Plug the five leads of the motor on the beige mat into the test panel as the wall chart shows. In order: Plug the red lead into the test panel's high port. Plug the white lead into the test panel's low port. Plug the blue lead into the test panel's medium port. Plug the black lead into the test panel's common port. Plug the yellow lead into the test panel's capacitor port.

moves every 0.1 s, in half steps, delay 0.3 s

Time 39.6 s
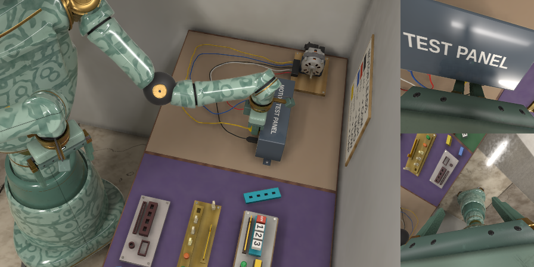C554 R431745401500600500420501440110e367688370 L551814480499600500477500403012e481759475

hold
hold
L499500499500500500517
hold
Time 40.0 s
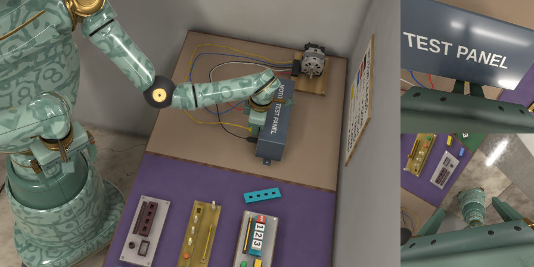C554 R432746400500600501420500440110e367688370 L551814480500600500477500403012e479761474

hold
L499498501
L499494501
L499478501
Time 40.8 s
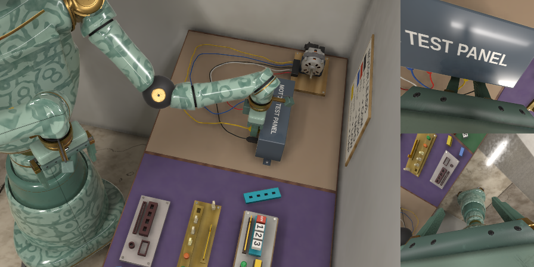C554 R432746401500600501420500440110e367688370 L551812480500600500477500403029e479761474

L452448512
L453460510
L462472507
L479486504
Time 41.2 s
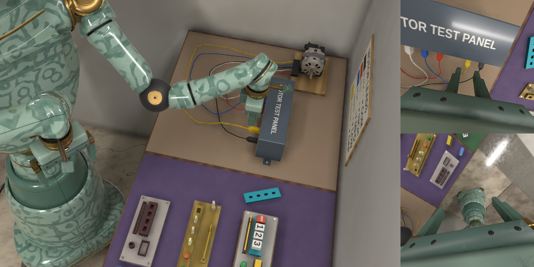C554 R432746401500600501420500440110e367688370 L546799481501600500477500403029e477759468

L492496503
hold
hold
hold
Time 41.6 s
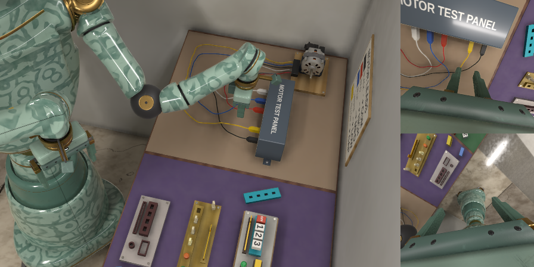C554 R432746400500600501420500440110e367688370 L539792482501600500477500403029e472757462

hold
hold
hold
hold
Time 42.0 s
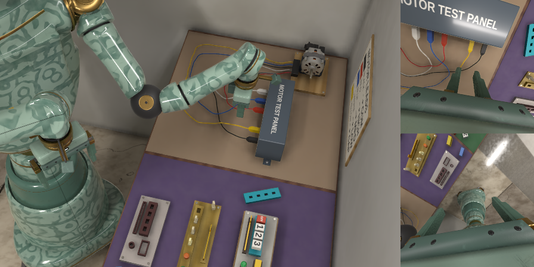C554 R432746401500600501420500440110e367688370 L539793483500600500477500403029e472757462

hold
hold
hold
hold
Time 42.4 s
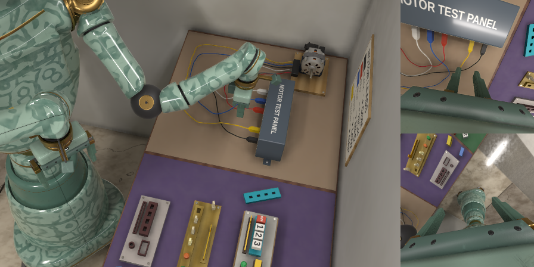C554 R432746401500600501420500440110e367688370 L539793483500600500477500403029e472757462

done
